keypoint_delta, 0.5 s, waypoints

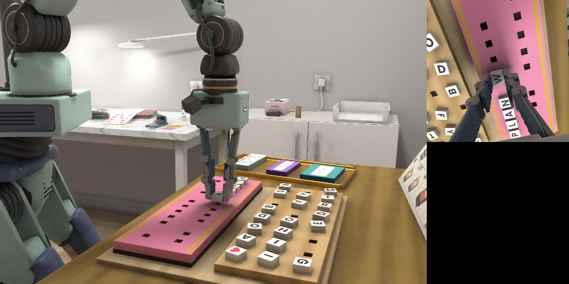R 11 245 775, -1 100 0, -93 -1 36, 22. Base. Camera 307, 0 20 98, 100 0 0

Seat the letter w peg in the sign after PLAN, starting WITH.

R499517500494499502509499497
